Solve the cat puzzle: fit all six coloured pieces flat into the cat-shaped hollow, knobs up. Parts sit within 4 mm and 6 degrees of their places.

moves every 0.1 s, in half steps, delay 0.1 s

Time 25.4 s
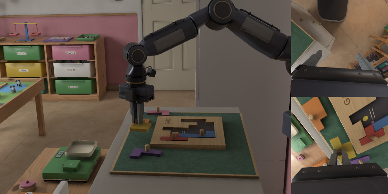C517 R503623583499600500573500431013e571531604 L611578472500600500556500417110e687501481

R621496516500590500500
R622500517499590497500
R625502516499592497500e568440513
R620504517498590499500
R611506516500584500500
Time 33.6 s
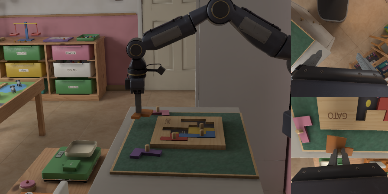C517 R498624612499600500487500401013e570534610 L611578472500600500556500417110e687501481

R565488458500578500500
R569496456498584499500
R570498454498586499500
R570500454500588500500
R568504458500584500500
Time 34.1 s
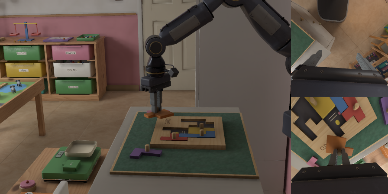C517 R515623600499600500422500437013e581520604 L611578472500600500556500417110e687501481

R564504460498578499500
R555504466498566499500
R538506477501546498500
R523506486501528498500
R512506493500514500500
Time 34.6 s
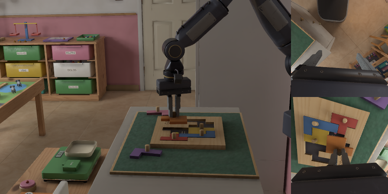C517 R527625593500600500401500485013e586515598 L611578472500600500556500417110e687501481

R504504498
R502502501
hold
hold
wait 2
R503504499
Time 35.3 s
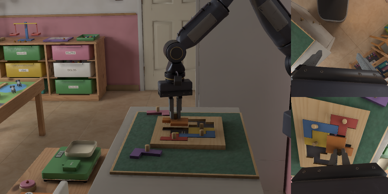C517 R528626592500600500401500487013e586515598 L611578472500600500556500417110e687501481

R503510499
R503518499500502500500
R502524501
R502524501
R501522498
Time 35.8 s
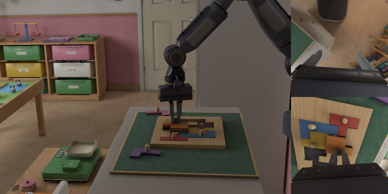C517 R528631592500600500401500488013e583517597 L611578472500600500556500417110e687501481

R501516498
R503512499
R503508499
R502510501
hold
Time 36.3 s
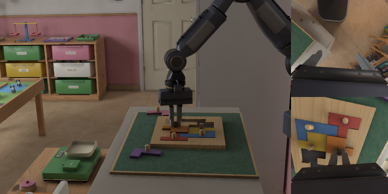C517 R528634592499600500401499488013e582518597 L611578472500600500556500417110e687501481

hold
hold
hold
R503498499500500500518
hold
hold
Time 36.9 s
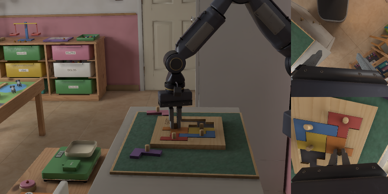C517 R528635592500600500401500488013e581519597 L611578472500600500556500417110e687501481

hold
hold
hold
R502494501
R502486501
R499472497
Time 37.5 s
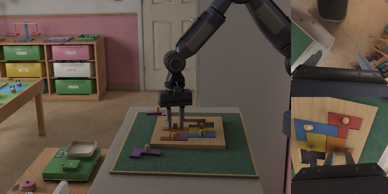C517 R528634592500600500401500488031e582518597 L611578472500600500556500417110e687501481

R495458490499498502500
R483458468500496500500
R465472440500492500500
R451488414500490500500
R440496397500488500500
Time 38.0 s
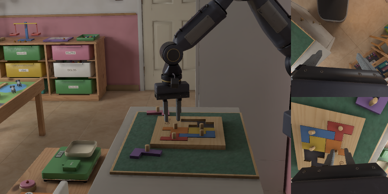C517 R522626583500600500401500484031e581519592 L611578472500600500556500417110e687501481

R435498387500486500500
R435500387500486500500
R445498405499488502500
R458498425499490502500
R474500455
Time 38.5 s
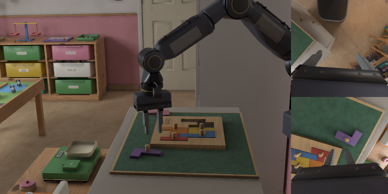C517 R505626555501600500404500472031e571533576 L611578472500600500556500417110e687501481

R489508481
R496512495499498502500
R500516500
R502512501
hold
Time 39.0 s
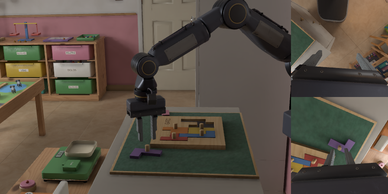C517 R503629551500600500405500470031e570536574 L611578472500600500556500417110e687501481

hold
hold
R503500499
R503504499
R502512501
R502520501
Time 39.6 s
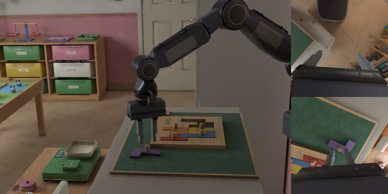C517 R503631551500600500404500470031e569537574 L611578472500600500556500417110e687501481

R502526501
R502528501500500500488
R502518501
R503508499
hold
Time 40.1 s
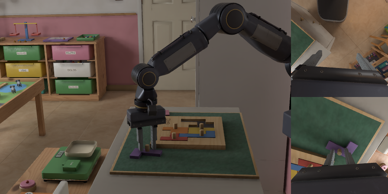C517 R503637551500600500404500470025e568540574 L611578472500600500556500417110e687501481

R502500501
R502498501500500500482
hold
hold
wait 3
R502492501
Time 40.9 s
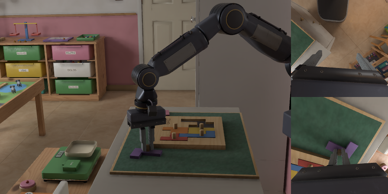C517 R503637551500600500404500470013e568540574 L611578472500600500556500417110e687501481

R502482501
R505460503500496500500e507482512
R510442506500486500500e514470519
R518440516500468500500e520460525
R529450526500448500500e522458533
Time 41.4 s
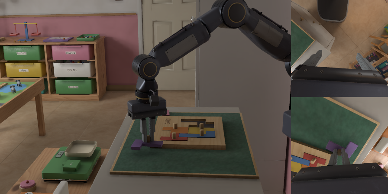C517 R505625553500600500411500455013e571533578 L611578472500600500556500417110e687501481

R537470535500430500500
R544488543500416500500
R548498543500412500500
R548498543500410500500
R546498544500410500500
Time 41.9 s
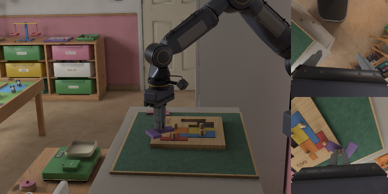C517 R516623563500600500461500408013e577523590 L611578472500600500556500417110e687501481

R547498545500408500500
R548498543502410501500
R548498543502408501500
R548498543501410498500
R547498545501410498500
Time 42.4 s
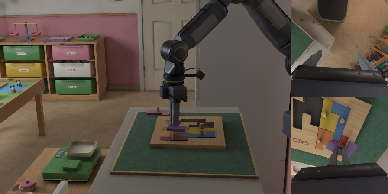C517 R528623575500600500542500409013e584517603 L611578472500600500556500417110e687501481

R547498545500408500500
R548498543500408500500
R547498542500412500500
R547500542500410500500
R547502542500410500500
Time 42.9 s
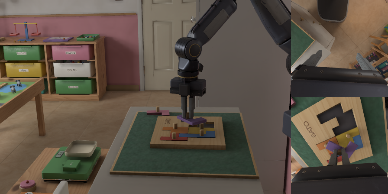C517 R540623587499600500596500472013e593512614 L611578472500600500556500417110e687501481

R547504542501412498500
R543506540501420498500
R536506533500430500500
R526506522500450500500
R517504514500470500500
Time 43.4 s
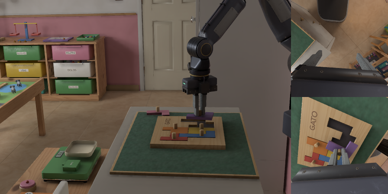C517 R550625596500600500592500538013e600510619 L611578472500600500556500417110e687501481

R508504505500486500500
R503504502
R502504501
hold
hold
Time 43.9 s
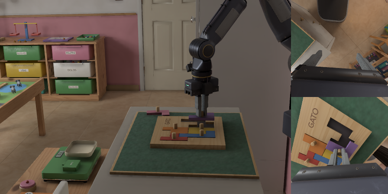C517 R551626597500600500590500544013e600510620 L611578472500600500556500417110e687501481

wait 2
R503504499
R503510499
R503518499
R502524501
R502524501
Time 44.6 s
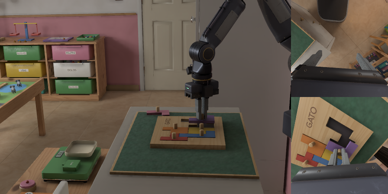C517 R551630597500600500590500544013e597512620 L611578472500600500556500417110e687501481

R502522501e483514508
R503516499
R503512499
R503506499
R503504499
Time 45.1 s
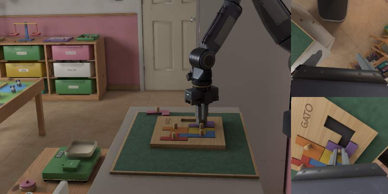C517 R551635597500600500590500544013e594514621 L611578472500600500556500417110e687501481

hold
hold
R503500499500500500518
hold
hold
hold
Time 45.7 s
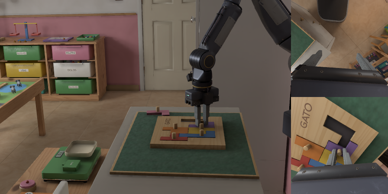C517 R551635597500600500590500544031e593515620 L611578472500600500556500417110e687501481

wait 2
R500494500
R500486500
R500472504500502500500
R496458509500504500500
R483458527500514500500
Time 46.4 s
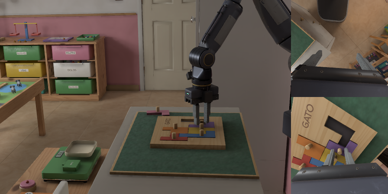C517 R551631597500600500590500543031e597512621 L611578472500600500556500417110e687501481

R464472553500526500500
R444486576500538500500
R428496597500548500500
R423500605500554500500
R421500611500556500500
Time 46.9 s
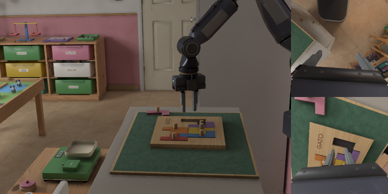C517 R537626615501600500599499512031e594516625 L611578472500600500556500417110e687501481

R424498608501554503500
R426498604501552503500
R435496589502546501500
R452498567502534501500
R469500542502522501500
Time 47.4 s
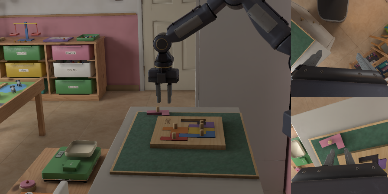C517 R517626642500600500594499466031e583528630 L611578473500600500556500417110e687501481

R485506519
R498512506500504500500
R502514501
R502512501
hold
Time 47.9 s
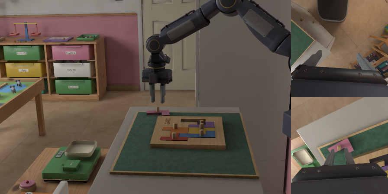C517 R514629646501600500591499459031e581532631 L611578472500600500556500417110e687501481

hold
hold
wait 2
R504498498
hold
hold
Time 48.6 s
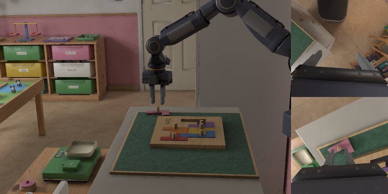C517 R514630646500600500591499459031e581532631 L611578472500600500556500417110e687501481

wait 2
R503502499
R501510498
R502520501
R501524503
R502526501502500501488
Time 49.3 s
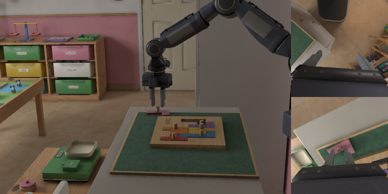C517 R514634646501600500591499459031e579534631 L611578472500600500556500417110e687501481

R501518498
R501508498
R503502499499500502500
hold
hold
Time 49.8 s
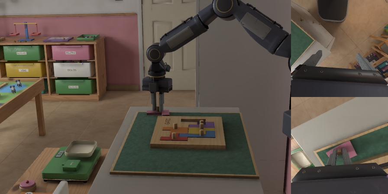C517 R514637646500600500591500459019e579535631 L611578472500600500556500417110e687501481

R500496500500500500482
hold
hold
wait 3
R503490499
R504480498
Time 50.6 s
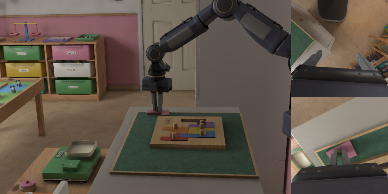C517 R514637646500600500591500459013e579535631 L611578472500600500556500417110e687501481

R509460494
R515442488
R530440472500504500500
R547452452500506500500
R562470433500506500500
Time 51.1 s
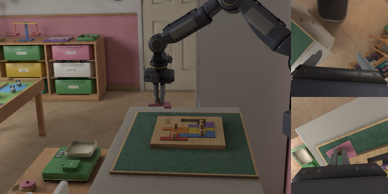C517 R519625642500600500590500457013e586524628 L611578472500600500556500417110e687501481

R573488423500508500500
R578500419498510499500
R577502421498508499500
R573504428501508498500
R563504436500506500500
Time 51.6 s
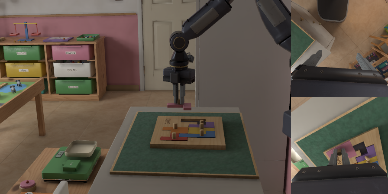C517 R538623621499600500587501451013e598512621 L611578472500600500556500417110e687501481

R545506453498504499500
R527506472
R511508490500502500500
R504506498
hold
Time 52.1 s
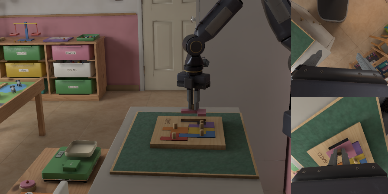C517 R546626613500600500585500448013e600510620 L611578472500600500556500417110e687501481

R503500499
R503500499
hold
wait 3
R502504501
R501510503
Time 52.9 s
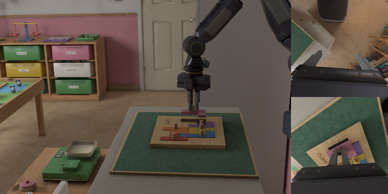C517 R546626613500600500585500448013e599510620 L611578472500600500556500417110e687501481

R501518503
R502524501
R503524499
R503520499
R502516501
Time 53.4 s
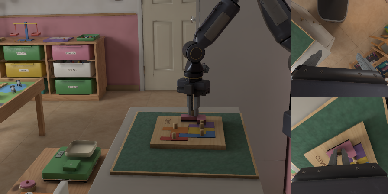C517 R546632613500600500585500448013e595513620 L611578472500600500556500417110e687501481

R503514499
R501508498
hold
R502500501
hold
